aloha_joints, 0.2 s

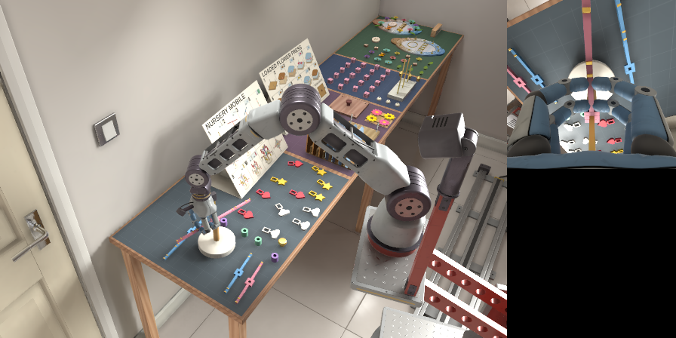R joints -13 46 90 0 44 46, 873 135 896, 0 -1 -100, 84 -55 0, 3, tips 18 -10 130, 18 8 130, -18 9 130, -18 -10 130. Torso joints 441. Base. Camera 378 1082 2047, 25 -72 -64, -95 -32 0
[-0.222, 0.796, 1.575, -0.007, 0.773, 0.804, 0.02, 0.018, -0.010, 0.130, 0.018, 0.008, 0.130, -0.018, 0.009, 0.130, -0.018, -0.010, 0.130, 0.441, 0.000, 0.000, 0.000]

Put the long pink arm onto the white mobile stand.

[-0.227, 0.794, 1.580, -0.007, 0.770, 0.737, 0.00, 0.018, -0.005, 0.126, 0.018, -0.001, 0.124, -0.018, -0.002, 0.123, -0.018, 0.003, 0.123, 0.441, 0.000, 0.000, 0.000]
